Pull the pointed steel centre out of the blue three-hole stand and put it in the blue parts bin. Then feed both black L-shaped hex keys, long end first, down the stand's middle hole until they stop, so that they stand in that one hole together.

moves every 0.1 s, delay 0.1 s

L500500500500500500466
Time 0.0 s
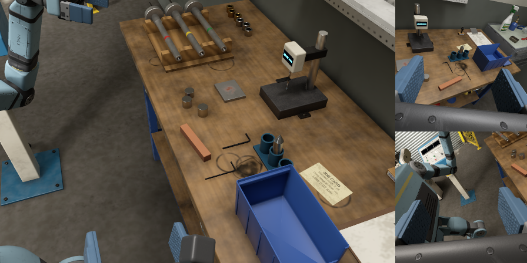C545 R482602305463513592590531532094e475682218 L440604460597518483485491402094e351685481

L504501499500500501500
L509503497500500502500
L519507493501499503500
L531512488501498506500
L540515485501498508500
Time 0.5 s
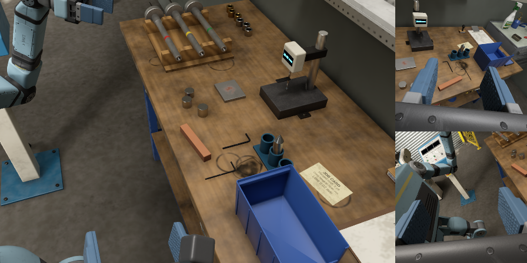C545 R482602305463513592590531531094e475682218 L448607457596523485487491401060e355682483

L545517484501498508500e532488504
L548518483501498509500
L548518482501498509500
L547517483501498509500
L547517483501498509500
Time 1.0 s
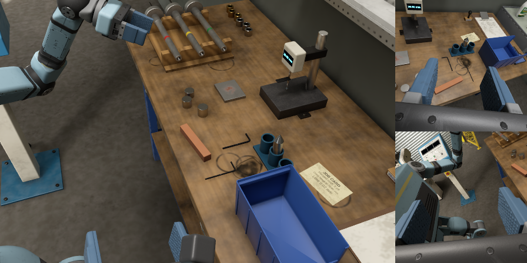C545 R482602305463513592590531531094e475682218 L474617448591539489492491401060e375676483

L548517482501498510500
L548518482501498510500
L547518482501498509500
L547517482501498509500e543495478
L547517482501497510500
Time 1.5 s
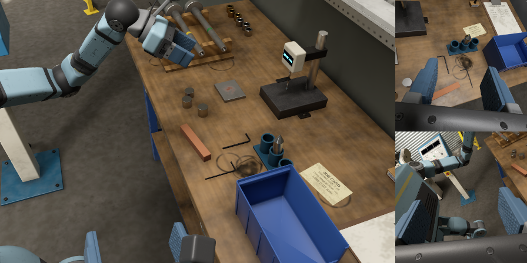C545 R482602305463513592590531531094e475682218 L500627439583556493497492400060e399672475

L547518482501497510500
L547518482502498510500
L547517482502498510500
L547517482501497511500
L547517482501497511500
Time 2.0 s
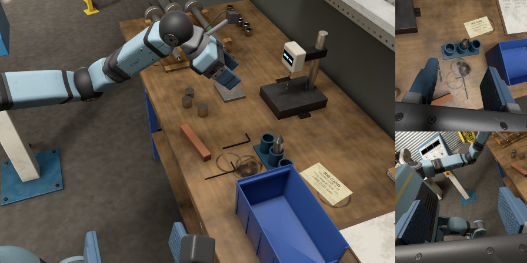C545 R482602305463513592590531531094e475682218 L526637430570571498504494400060e421664462

L547517482501498510500
L546518482501498510500
L543523484502497511500e532482462
L540530486502497511500
L532537488501498509500
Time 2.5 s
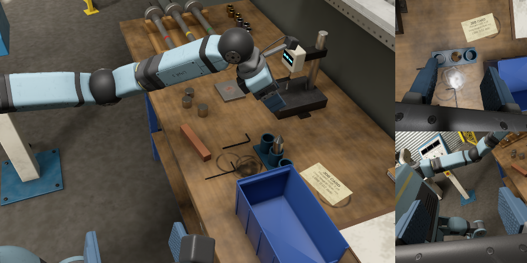C545 R482602305463513592590531531094e475682218 L551649421553584503509498400060e439654443

L522539493501498507500
L512534497501499506500
L506523499500499503500
L502513499
L500505500500500500500
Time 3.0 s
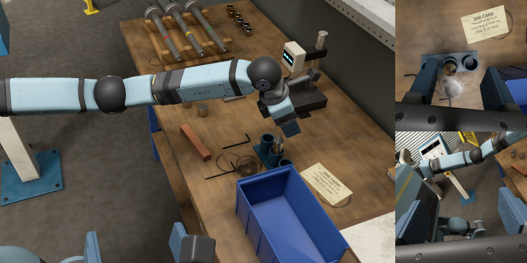C545 R482602305463513592590531531094e475682218 L557664419546589505511500401060e442653436

hold
hold
L500501500
L499505502
L499512504
L498524507
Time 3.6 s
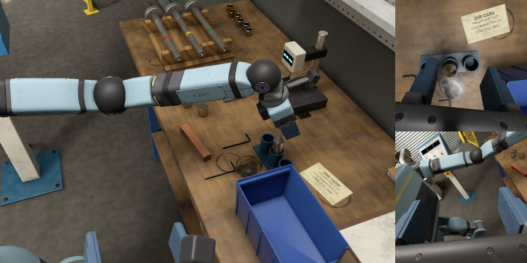C545 R482602305463513592590531531094e475682218 L557666420546589505511500401060e442655436

L496535509
L497539506
L499537502
L500527500e497513495
L500518500
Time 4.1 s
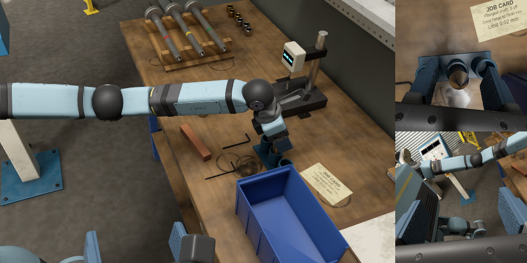C545 R482602305463513592590531531094e475682218 L556684423546589505511500401060e438663437

L500508500
hold
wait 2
L500500500
L500500500500500501460
L500500500500500501460
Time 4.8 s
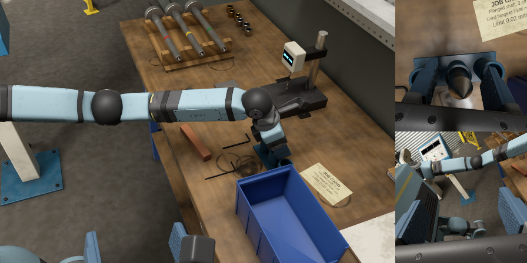C545 R482602305463513592590531531094e475682218 L556687423546589505511500401060e438664436

L500500500500500500460
hold
hold
hold
L500500500500500500460
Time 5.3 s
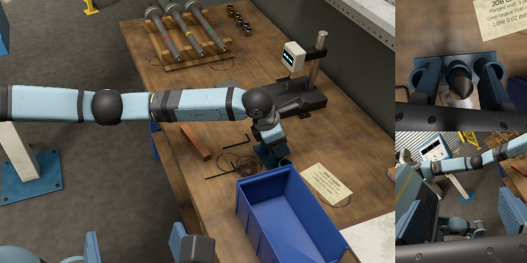C545 R482602305463513592590531531094e475682218 L556687423545589505511500401030e438664436

L500500500500500500470
hold
hold
L500497500
L500491500
L500479499
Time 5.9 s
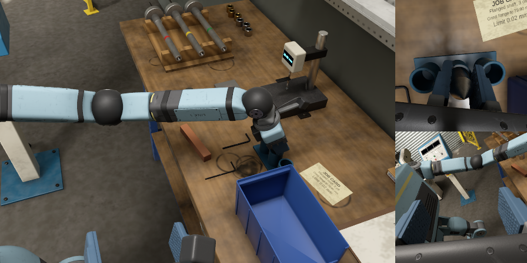C545 R482602305463513592590531531094e475682218 L556686423545589505511500401026e438664437

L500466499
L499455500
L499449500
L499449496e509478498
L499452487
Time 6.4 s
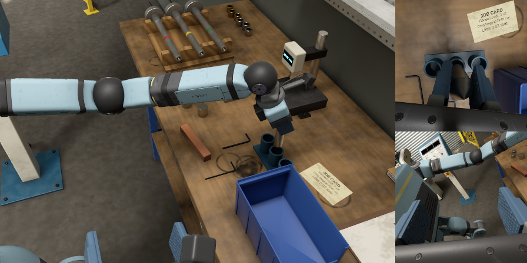C545 R482602306463513592590531531094e475682218 L556663422545589505511500401026e441653438

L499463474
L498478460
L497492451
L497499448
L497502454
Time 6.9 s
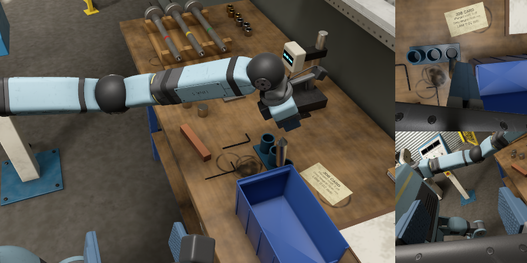C545 R482602305463513592590531532094e475682218 L555652400545589505511500401000e446649429

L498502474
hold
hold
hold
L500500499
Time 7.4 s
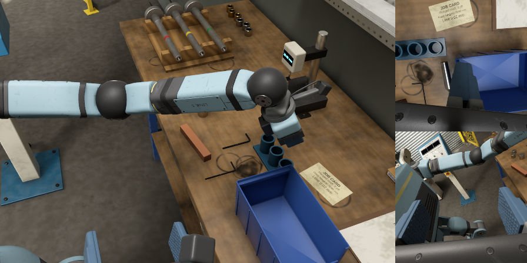C545 R482602305463513592590531531094e475682218 L554653394545589505511500401000e447649426

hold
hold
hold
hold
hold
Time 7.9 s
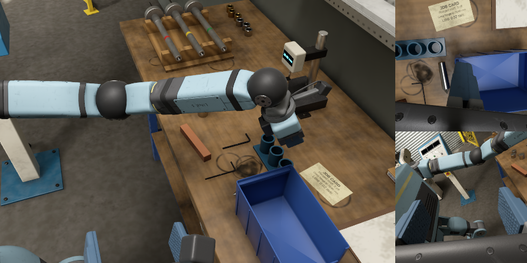C545 R482602305463513592590531531094e475682218 L554653394545589505511500401000e447649426

L497504502499499501536
L493510505498498502500
L487519508495495503500
L482527512493493504500
L478535514491492505500
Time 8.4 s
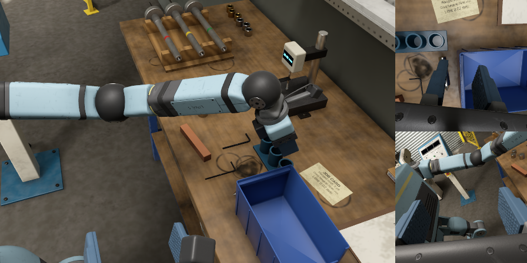C545 R482602305463513592590531531094e475682218 L549660397541591502518494402036e444656430

L475539515490492506500
L476542513490491507500e480535510
L479543510490491507500e481533505
L485542506491492506500e484527502
L492537501493494505500e488521498
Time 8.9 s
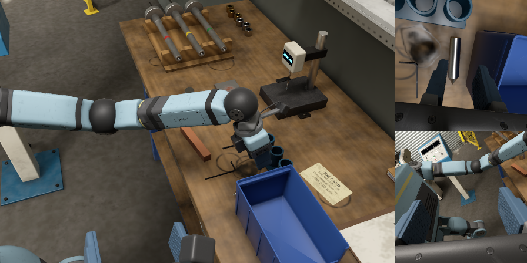C545 R482602305463513592590531531094e475682218 L537683403531594490535479409036e433674435

L497527498495496503500
L499516497497498502500
L500506498499499501500
hold
hold
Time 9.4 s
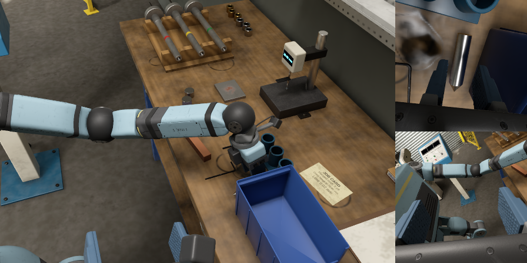C545 R482602305463513592590531531094e475682218 L536691402529595487540476412036e431678434

hold
L501505499
L501511498
L502520496
L503525494
L502522495
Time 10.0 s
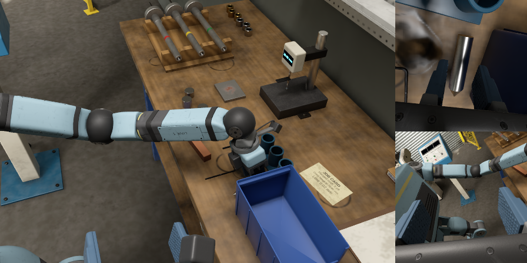C545 R482602305463513592590531531094e475682218 L537698401528595487540476412036e431680432

L501514497
L500506499
hold
L500500500
hold
L500500500500500500464
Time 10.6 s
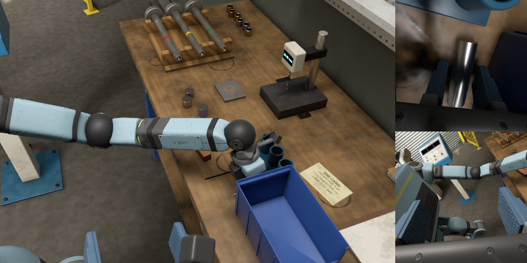C545 R482602305463513592590531531094e475682218 L538703400529595487540476412036e430681431

hold
hold
hold
L500499500
L500494501500501500500
L499486503501503500500
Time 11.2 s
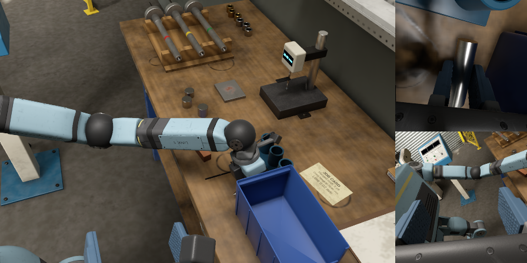C545 R482602305463513592590531531094e475682218 L537702400528595487539476411025e430681431

L497471506501506499500
L495458509501508499500e504487510
L495450510501510499500
L496450508502512500500
L499456502503515499500
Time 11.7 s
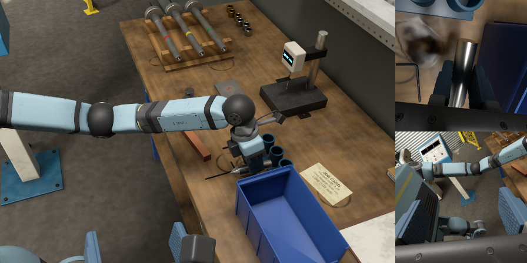C545 R482602305463513592590531531094e475682218 L535681404527595485524478405025e433673437

L501464494503517499500
L503474488503518499500
L505481485503518499500
L506487483503518499500
L507490481503518499500e511487487
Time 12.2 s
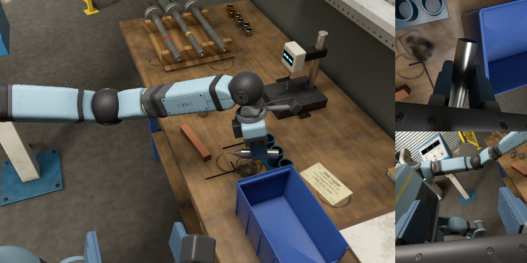C545 R482602305463513592590531531094e475682218 L537668398523596482490484402025e439662436

L507492480503518499500e510489485
L507493480503518499500
L507495480503518498500
L507495480503517498500
L506497480503518499500
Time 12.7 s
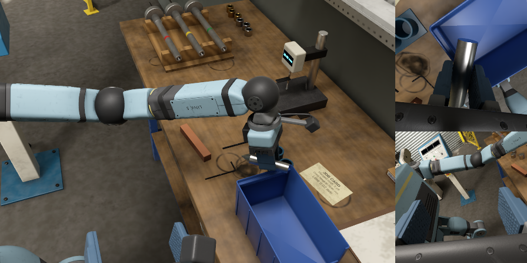C545 R482602305463513592590531531094e475682218 L542666387519596481457490410025e445656428

L506497480503518499500
L507498480503518499500
L507499480503518499500
L507500480503518499500
L507500480503517498500
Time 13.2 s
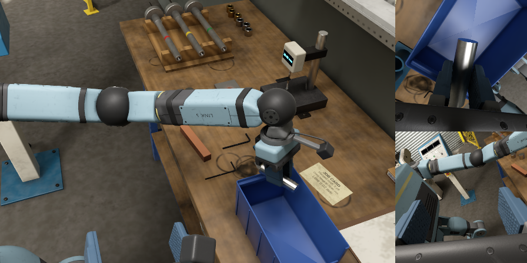C545 R482602305463513592590531531094e475682218 L546666376513597481428496430025e449648418

L506500481503516498500
L505500484503515499500
L504499488502510499500
L502499493501506500500
L501499497
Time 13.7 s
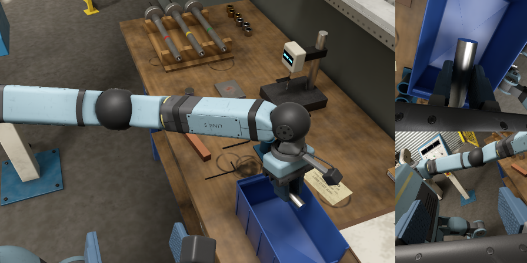C545 R482602305463513592590531531094e475682218 L549667368510598482414500449025e452643410

hold
hold
hold
L499503500
L499510500
L500520500e496514498
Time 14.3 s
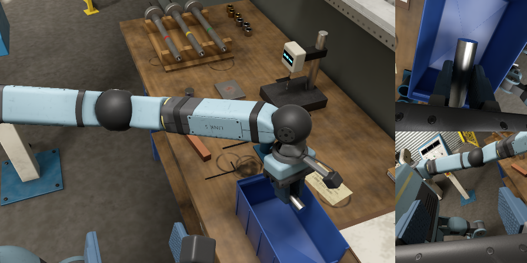C545 R482602305463513592590531531094e475682218 L549669368510598482414500449025e452644410

L500528501
L500534500
L500536500
L499537500
L499536500
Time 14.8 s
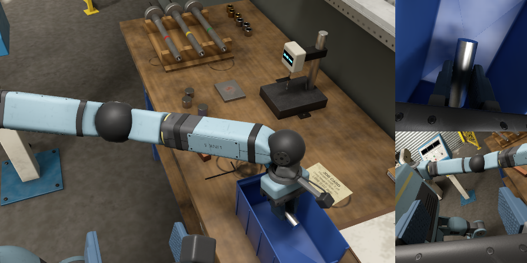C545 R482602305463513592590531531094e475682218 L549688368510598482414499449025e450653409

L500532500
L500528500
L499519500
L499510500
L500504500
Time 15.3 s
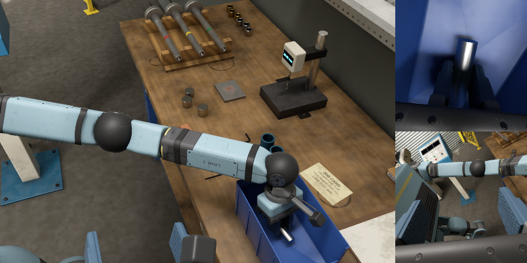C545 R482602305463513592590531531094e475682218 L549702368510598482414500449025e449658407

hold
hold
hold
L500500500500500500511
hold
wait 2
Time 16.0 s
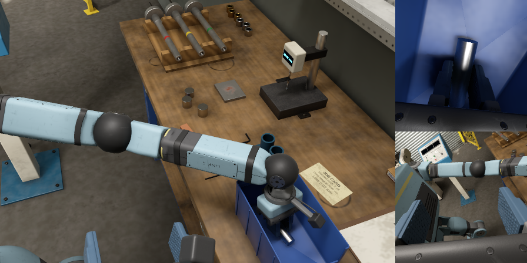C545 R482602305463513592590531531094e475682218 L549702368510598482414500449035e449658406

hold
hold
L499497501
L500491500
L500480500500499499500
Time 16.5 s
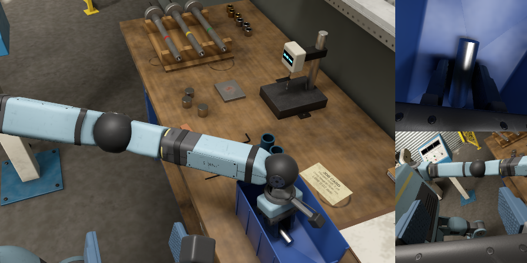C545 R482602305463513592590531531094e475682218 L549701368510598482414500449036e449657407

L500467500500498499500
L500457501500498500500e504486505
L500450500500498500500e505483502
L498449502500495500500
L496450508500492500500
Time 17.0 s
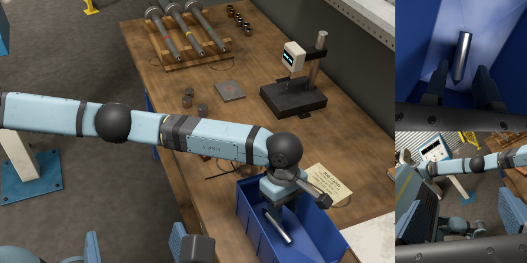C545 R482602305463513592590531532094e475682218 L549679368512598482416501446036e450650411

L492460516499489499500
L488475522499485498500
L485489527499482499500
L484497528499482499500
L484501528499482498500e486520527
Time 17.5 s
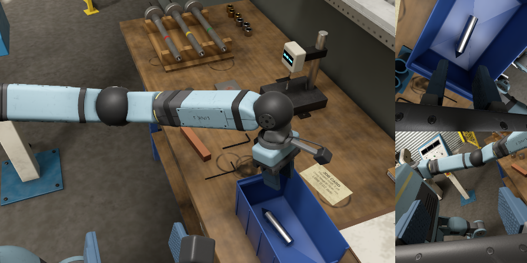C545 R482602305463513592590531531094e475682218 L542664379519597485434502425036e446652426

L484504528500482498500e485521524
L485507527500482499500
L486510526499482499500
L486513525499482499500
L486514525499482498500
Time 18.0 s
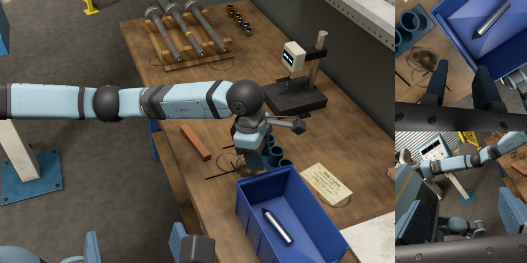C545 R482602305463513592590531531094e475682218 L534667394527596492464502407036e438663438

L486516524499482498500
L487519524500482499500
L488521522500482499500e483510519
L488523521499482498500e483509520
L489525520499482498500e483514514
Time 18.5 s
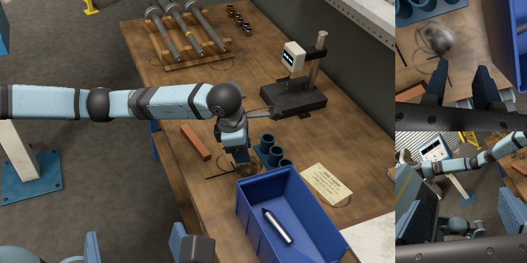C545 R482602305463513592590531531094e475682218 L526677406531595501498502400036e427671448

L491527518499482499500e484517507
L494529514499483499500e486517502
L496530510500484498500e489514501
L498526506500488499500e493506504
L500519503500492499500e497500505
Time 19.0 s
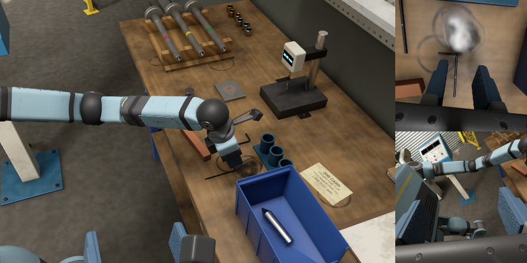C545 R482602305463513592590531531094e475682218 L522693414532594510530500405036e421678451

L500511502500495499500e499498503
hold
hold
hold
hold
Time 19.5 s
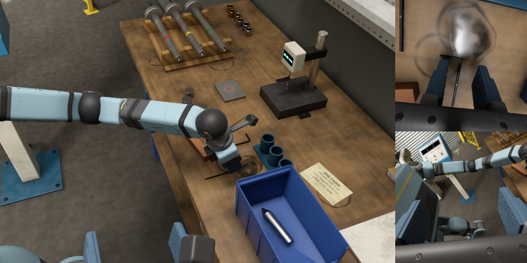C545 R482602305463513592590531531094e474682218 L522697415532594512535500407036e420678452

L502504500500500500480
L504508501
L506513502
L508516503
L505515502
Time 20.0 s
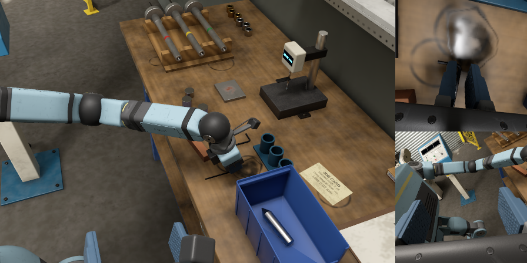C545 R482602305463513592590531531094e475682218 L525702416532594512536500407016e420678450

L502510500
L500504500
hold
hold
L500504500500500501484
hold
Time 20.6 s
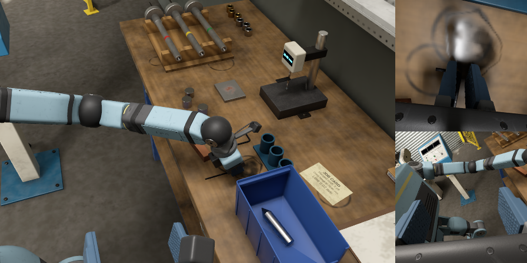C545 R482602305463513592590531531094e474682218 L525704416532594512535500407016e421679450

hold
hold
L500500500500501499500
L500495500500501497500
L502485501500502494500
